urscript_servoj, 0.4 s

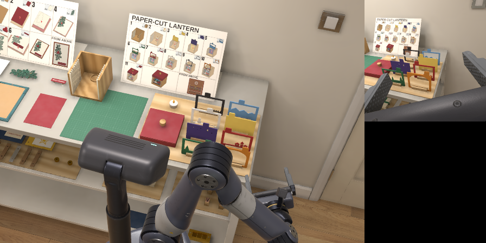R joints 122 22 111 74 97 30, 93 -346 316, 96 -27 -12, -23 -94 26, 110. Torso joints 509. Base. Camera -644 260 1583, 61 -25 -75, -33 -94 5
servoj([2.1280, 0.3814, 1.9367, 1.2915, 1.6913, 0.5239])
rq_move(0)
set_torso([0.509])
set_base([0.000, 0.000, 0.0000])

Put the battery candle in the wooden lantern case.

servoj([2.1276, 0.3803, 1.9377, 1.2920, 1.6907, 0.5240])
set_base([0.078, 0.045, -0.0549])
